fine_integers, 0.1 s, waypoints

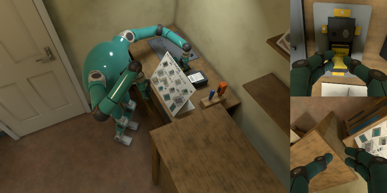R 391 -256 1236, 26 2 -97, -23 97 -4, 22, tips 0 -20 145, 12 19 146, -12 19 147. L 476 371 866, -2 -1 -100, 74 -67 -1, 16, tips 0 17 146, 12 -16 147, -12 -16 147. Base. Camera 669 -943 2275, -23 53 -82, 93 35 -3
39118,-25576,123608,-3446,28572,-155,2200,0,-1995,14538,1151,1934,14611,-1152,1896,14651,47598,37103,86618,-28727,-12694,365,1598,0,1742,14584,1151,-1579,14691,-1152,-1554,14723,0,0,0

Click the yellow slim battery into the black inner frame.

39161,-25528,123624,-3471,28550,-256,2157,0,-1965,14550,1152,1870,14631,-1152,1922,14660,47611,37117,86287,-28819,-12583,496,148,0,1179,14388,1151,-1094,14539,-1152,-1042,14567,-2,69,-5
